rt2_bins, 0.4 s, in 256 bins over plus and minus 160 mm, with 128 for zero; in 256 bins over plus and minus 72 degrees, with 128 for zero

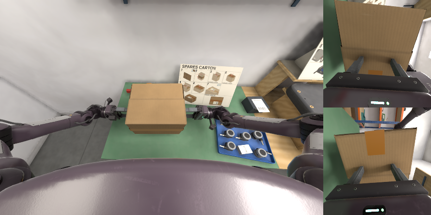R 433 -129 945, -1 100 0, -12 -1 99, 80. L 435 183 942, -3 -100 -1, -12 -1 99, 80. Base. Head 0 57. Camera 126 0 1490, 54 0 -84, 0 -100 0

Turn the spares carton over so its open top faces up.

0 128 112 121 117 61 142 70 129 113 121 139 60 112 70 128 128 128 128 128
